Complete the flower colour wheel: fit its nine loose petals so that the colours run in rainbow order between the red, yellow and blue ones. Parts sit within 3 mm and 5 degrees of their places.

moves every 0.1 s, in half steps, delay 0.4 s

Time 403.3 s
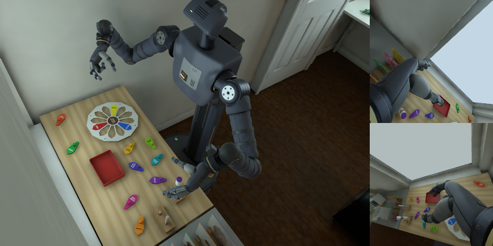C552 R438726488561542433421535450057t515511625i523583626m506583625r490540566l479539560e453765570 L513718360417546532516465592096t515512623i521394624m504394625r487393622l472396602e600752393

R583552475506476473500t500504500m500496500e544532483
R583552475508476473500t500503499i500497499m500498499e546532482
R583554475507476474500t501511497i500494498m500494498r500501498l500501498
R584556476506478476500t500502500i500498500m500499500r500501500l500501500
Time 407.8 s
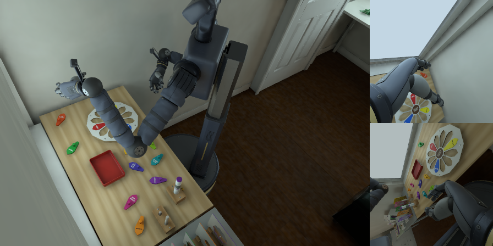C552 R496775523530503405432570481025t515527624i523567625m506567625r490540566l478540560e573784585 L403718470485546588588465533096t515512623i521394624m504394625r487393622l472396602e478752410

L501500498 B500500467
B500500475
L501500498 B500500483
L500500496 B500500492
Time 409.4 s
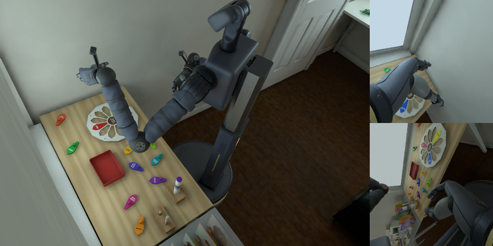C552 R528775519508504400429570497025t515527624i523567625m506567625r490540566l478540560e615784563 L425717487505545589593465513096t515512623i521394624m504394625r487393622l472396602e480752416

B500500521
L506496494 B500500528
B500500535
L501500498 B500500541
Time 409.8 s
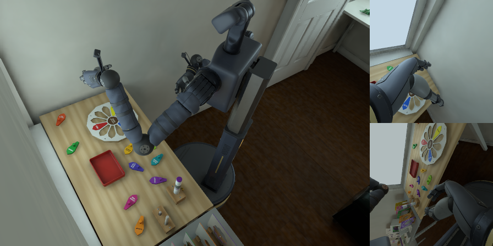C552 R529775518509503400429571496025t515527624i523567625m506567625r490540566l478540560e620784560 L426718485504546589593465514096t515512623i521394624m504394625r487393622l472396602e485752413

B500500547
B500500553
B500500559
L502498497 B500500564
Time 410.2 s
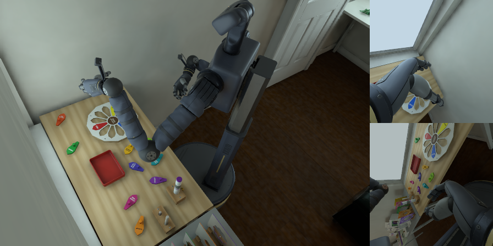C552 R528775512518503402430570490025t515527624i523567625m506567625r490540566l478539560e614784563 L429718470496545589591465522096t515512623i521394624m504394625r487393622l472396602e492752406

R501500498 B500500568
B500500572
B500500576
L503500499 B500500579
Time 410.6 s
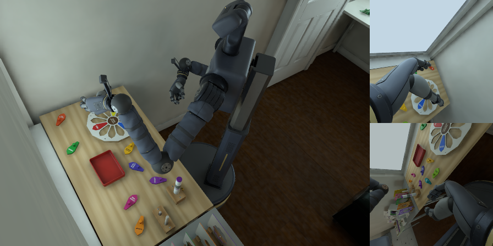C552 R525775503533503406432570479025t515527624i523567625m506567625r490540566l478539560e603784567 L434718445482546587586465536096t515512623i521394624m504394625r487393622l472396602e507752392

B500500582
B500500584
B500500585
B500500585
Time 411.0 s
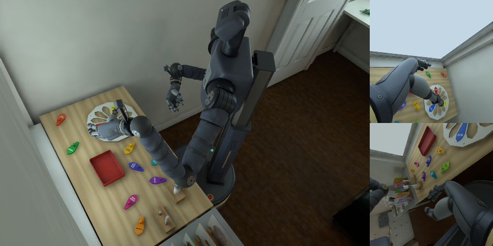C552 R524775490553503415439570464025t515527624i523567625m506567625r490540566l478540560e587784570 L448718414463546581576465554096t515512623i521394624m504394625r487393622l472396602e530752378

B500500586
B500500585
B500500584
B500500582
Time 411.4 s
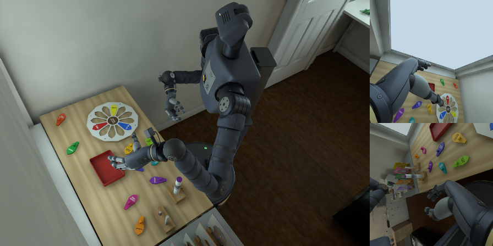C552 R527775476573503431450570450025t515527624i523567625m506567625r490540566l478539560e568784568 L473718383444546569560465572096t515512623i521394624m504394625r487393622l472396602e560752369

B500500580
B500500576
B500500573
B500500569
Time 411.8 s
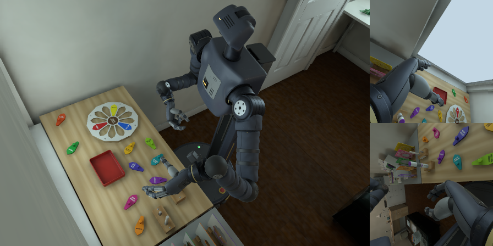C552 R533775462587503452464570439025t515527624i523567625m506567625r490540566l478540560e550784562 L504718359428545553540465584096t515512623i521394624m504394625r487393622l472396602e592752367

B500500564
B500500558
L497500501 B500500553
B500500547
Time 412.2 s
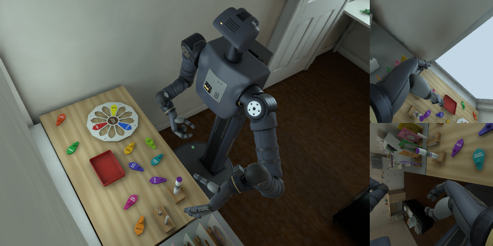C552 R542775452596503473478570432025t515527624i523567625m506567625r490540566l478539560e535784553 L536718344418545536520465591096t515512623i521394624m504394625r487393622l472396602e621752373

B500500541
B500500534
B500500527
L497500501 B500500520
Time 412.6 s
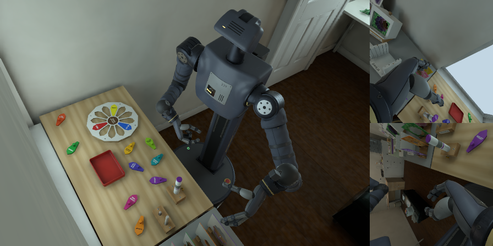C552 R549775446599503489490570430025t515527624i523567625m506567625r490540566l478540560e525784543 L562718339413545521504465594096t515512623i521394624m504394625r487393622l472396602e642752381

R497500501 B500500514
L496500500
L497498501
hold
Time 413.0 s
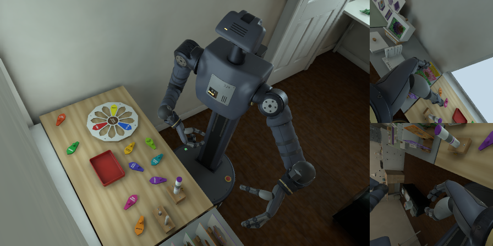C552 R554775443600503499497570429025t515527624i523567625m506567625r490540566l478540560e520784537 L577718337412545513495465594096t515512623i521394624m504394625r487393622l472396602e653752388

hold
hold
R492500493500498504500
R481502485498498508500
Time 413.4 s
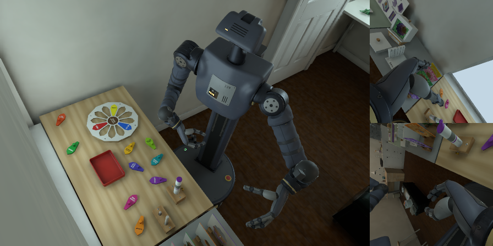C552 R555775442600503501498570429025t515527624i523567625m506567625r490540566l478539560e519784535 L580718337412545511494465593096t515512623i521394624m504394625r487393622l472396602e656752390

R462504470496496516500
R448506457495494525500
R436510446494492531500
R428514440492490535500
R423518437490490535500
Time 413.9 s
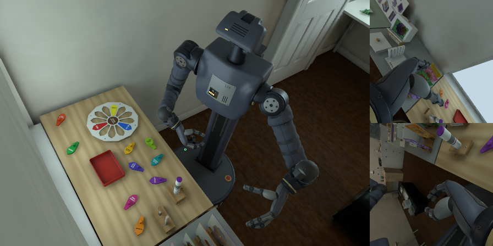C552 R553775441600506501497570429025t515527624i523567625m506567625r490540566l478539560e517784533 L580718337412545511494465593096t515512623i521394624m504394625r487393622l472396602e656752390

R423522437488492534500e449484435
R425524438488492534500
R427526439487492536500
R425530438485492535500
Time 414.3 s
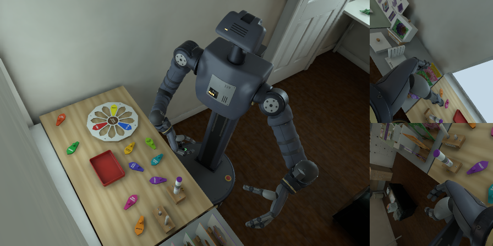C552 R540778430596527506487565425025t515527624i523567625m506567625r490540566l478539560e503784519 L579718337412546511494465593096t515512623i521394624m504394625r487393622l472396602e656752390

R425532438483492534500
R427534439482490533500
R427536439482490533500
R426538440480492532500
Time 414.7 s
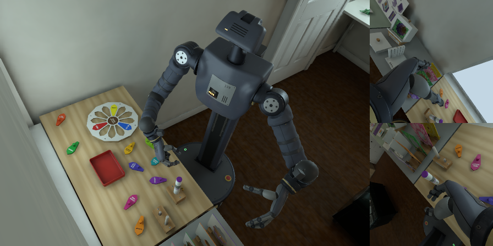C552 R521785415583555509476551417025t515527624i523567625m506567625r490540566l478539560e490779504 L579718337412546511494465593096t515512623i521394624m504394625r487393622l472396602e656752390

R427540441478492531500
R427542441478492531500
R428546440477492529500
R430550441477494529500
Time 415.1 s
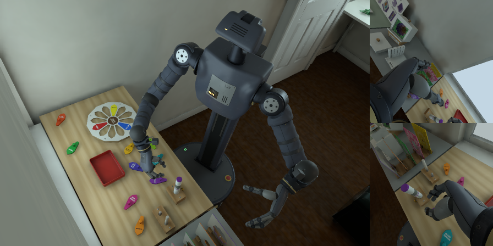C552 R504794401567574507472533410025t515527624i523567625m506567625r490540566l478539560e485774496 L579718337412546511494465593096t515512623i521394624m504394625r487393622l472396602e656752390

R431552443476494528500
R439548450477494524500
R450542458480494519500
R464532471485496515500
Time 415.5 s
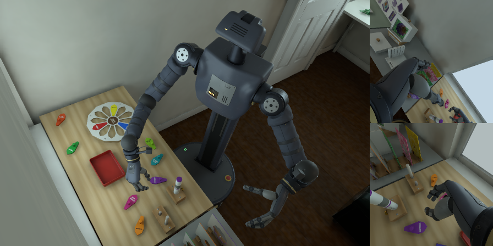C552 R489802390551586499473515405025t515527624i523567625m506567625r490540566l478540560e483772492 L579718337412546511494465593096t515512623i521394624m504394625r487393622l472396602e656752390

R478522481491498509500
R491508491495500504500
hold
hold
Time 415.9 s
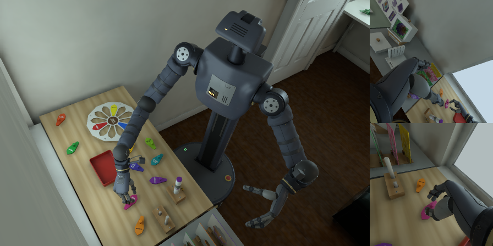C552 R475812379536593488477496403025t515527624i523567625m506567625r490540566l478540560e483770485 L579718337412546511494465593096t515512623i521394624m504394625r487393622l472396602e656752390

hold
R499510502
R498520503498500499500
R498528503
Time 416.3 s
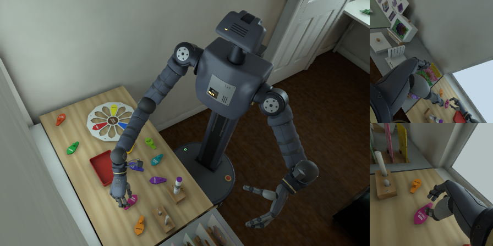C552 R472815376532593484478491403025t515527624i523567625m506567625r490540566l478540560e483769484 L579718337412546511494465593096t515512623i521394624m504394625r487393622l472396602e656752390

R498532503
R501526503
R499518502
R500508500
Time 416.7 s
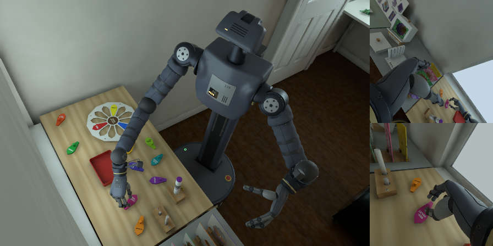C552 R472817376532593484478491403025t515527624i523567625m506567625r490540566l478540560e484769484 L579718337412546511494465593096t515512623i521394624m504394625r487393622l472396602e656752390

hold
Rt500503500i500496500m500496500
Rt500504500i500495500
Ri500495500m500495500
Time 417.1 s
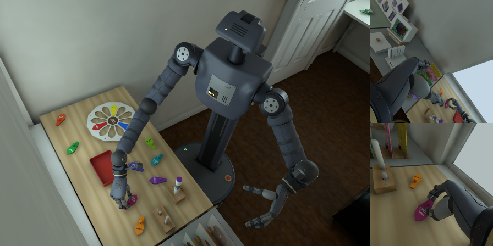C552 R471823377532593484478490403025t515527624i523567625m506567625r490540566l478540560e485770483 L579718337412546511494465593096t515512623i521394624m504394625r487393622l472396602e656752390

Rt500504500i500495500m500495500
Ri500495500m500495500
Rt500503500i500495500m500495500
Rt500503500i500494500m500495500
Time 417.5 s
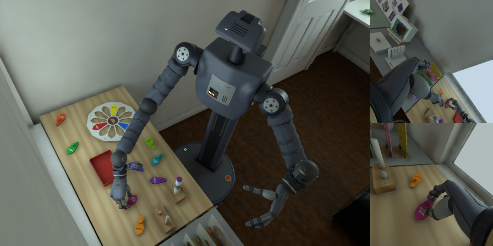C552 R472823377532593484478490403019t515530624i523563626m506563625r490540566l478540560e485770483 L579718337412546511494465593096t515512623i521394624m504394625r487393622l472396602e656752390

Rt500503500i500494500m500495500
Rt500499500i500499499m500495500
Rt500501500i500497499m501500500
Rt500504499m500500499r500500499l501500499
